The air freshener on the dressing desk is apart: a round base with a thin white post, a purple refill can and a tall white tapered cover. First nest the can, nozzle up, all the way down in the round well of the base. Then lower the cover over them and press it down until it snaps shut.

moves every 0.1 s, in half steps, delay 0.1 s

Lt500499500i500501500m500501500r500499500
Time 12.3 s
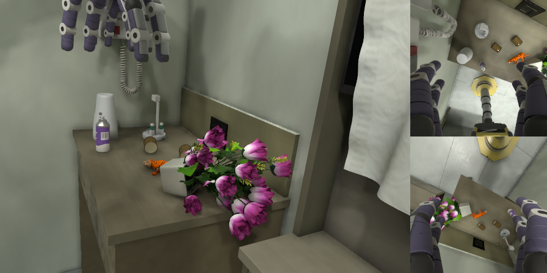C517 R448510420500600500417500556202t529383735i529616735m471616735r471384735e465449306 L426510517500600500574500433202t529617735i529383735m471383735r471617735e331470463

R504500495 L499506497503498499500t500488500i500512500m500512500r500488500
R509498484 L496514489505496498500r500488500
R512496477 L494516484506496496500t500490500i500511500m500511500r500489500e424444530
R518496473 L493520477509494493500t500494500i500511500m500511500r500489500e415442535
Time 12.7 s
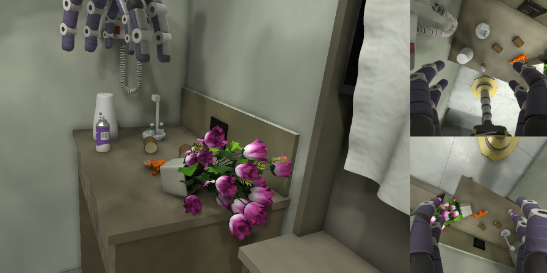C517 R449510418500600500417500556202t529383735i529616735m471616735r471384735e466449305 L425512515500600503575502434184t529605735i529395735m471395735r471605735e325465465

R523498467 L490530472511494490500t500495500i500511500m500511500r500489500e409440533
R529496458 L488536467514492489500t500494500i500511500m500511500r500489500e409450533
R532494451 L488538462514492489500t500493500i500511500m500511500r500489500e416458527
R540494443 L487546455516490488500t500492500i500511500m500511500r500489500
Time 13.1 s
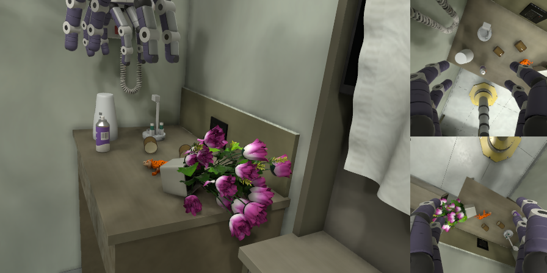C517 R454509410500600501417499556202t529383735i529616735m471616735r471384735e469450297 L424519510505599514579505439162t529597735i529409735m471409735r471591735e309454470

R548494429 L483560449522486485500t500492500i500511500m500511500r500489500e427458507
R556492417 L481568444524484484500t500492500i500511500m500511500r500489500e435464504
R560490413 L480572441525484483500t500491500i500511500m500511500r500489500
R562490407 L481574444526484485500t500491500i500511500m500511500r500489500e473464471
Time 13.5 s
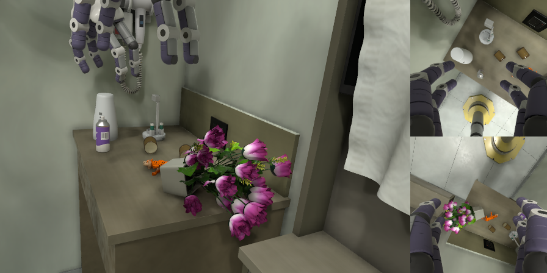C517 R465507395500600501417499556202t529383735i529616735m471616735r471384735e473454283 L421532500512594533586506450137t529586735i529423735m471423735r471577735e295445471

R562492407 L483572444526484485500t500491500i500512500m500512500r500488500e498478471
R561492415 L486574452526484485500t500490500i500512500m500512500r500488500e513488475
R554492421 L485572459525484487500t500490500i500512500m500512500r500488500e531498474
R544492434 L489570465527482488500t500491500i500512500m500512500r500488500e546498459
